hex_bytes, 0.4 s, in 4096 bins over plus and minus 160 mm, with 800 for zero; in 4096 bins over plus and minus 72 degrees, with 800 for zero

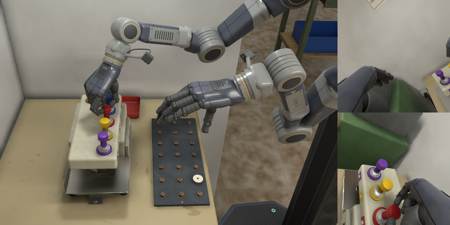R -157 671 856, 0 100 1, -58 0 -81, 12, tips 18 27 107, 18 65 108, 7 43 74, -10 40 66, -22 39 59. L 54 523 641, -47 88 -7, 87 47 13, 96, tips 15 12 123, 21 -106 124, 4 -106 125, -13 -107 122, -28 -104 102. Base. Camera 1661, 2 62 79, 100 -4 0

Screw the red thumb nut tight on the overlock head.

8077F280780A807A2AFFF80681F7EA8097CB7E88007FF7D88027FE7E480C8007D6800800800800800800000800800800800800800800800800800800800800800800800800800
